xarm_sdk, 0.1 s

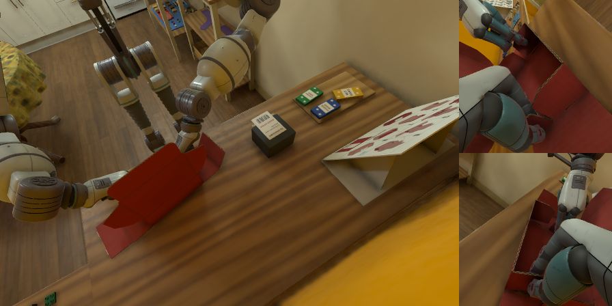R 543 -192 58, 1 0 -100, -7 100 0, 0, tips 19 47 153, 28 62 154, 8 56 79. L 565 24 30, 37 7 -92, -19 98 0, 0, tips 22 -48 153, 25 -66 154, 9 -57 76. Base. Camera 952 35 688, -49 18 -85, 50 86 -11
right.set_servo_cartesian([543.0, -192.0, 57.9, -179.8, 0.3, -175.8])
right.set_gripper_position(0)
right.move_thumb(18.6, 47.3, 152.5)
right.move_index(28.1, 62.3, 154.0)
right.move_middle(8.5, 55.9, 78.9)
left.set_servo_cartesian([564.8, 23.5, 30.2, -179.8, 22.4, -169.0])
left.set_gripper_position(0)
left.move_thumb(22.2, -47.8, 153.0)
left.move_index(25.0, -65.6, 153.9)
left.move_middle(8.7, -57.2, 76.0)
base.move(0.0, 0.0, 0.0)

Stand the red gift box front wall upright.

right.set_servo_cartesian([533.8, -195.9, 49.9, -179.7, -0.3, -175.7])
right.set_gripper_position(2)
right.move_thumb(24.3, 63.9, 146.9)
right.move_index(28.5, 46.8, 146.9)
right.move_middle(8.5, 55.1, 79.5)
left.set_servo_cartesian([555.9, 23.3, 21.2, -179.8, 21.9, -168.0])
left.move_thumb(22.7, -67.6, 146.2)
left.move_index(27.5, -50.4, 147.7)
left.move_middle(8.7, -56.3, 78.8)
base.move(-0.2, 0.0, 0.0)
